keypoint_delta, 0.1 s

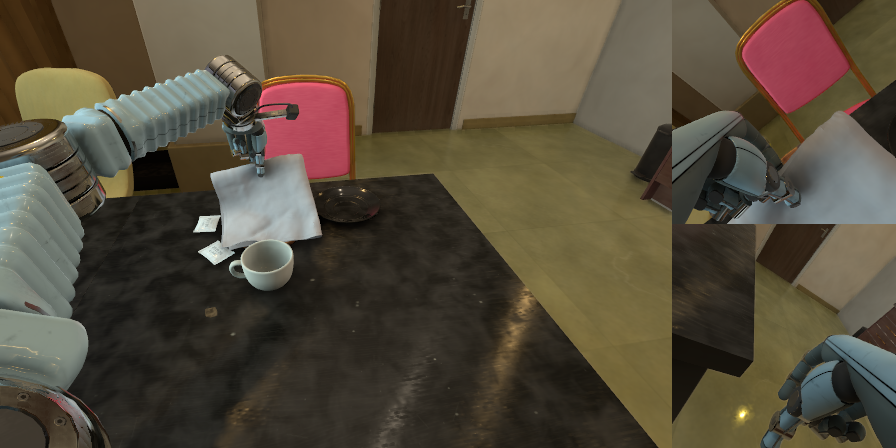R 458 489 82, -4 100 -7, 27 7 96, 23, tips 17 56 128, 16 122 128, 6 69 81, -9 63 71, -21 61 62. L -168 348 688, 2 99 -16, 18 -16 -97, 0, tips 18 -80 126, 18 -95 126, 7 -69 80, -10 -65 57, -22 -62 51. Head 36 36. Camera 1231, 0 59 81, 100 0 0

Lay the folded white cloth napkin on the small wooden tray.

R500500500501501505499500496t499501500i500500500m500499500r500500500l501500500 L497525516496505517495502526t500482492i503519493m500501496r500500500l501500500
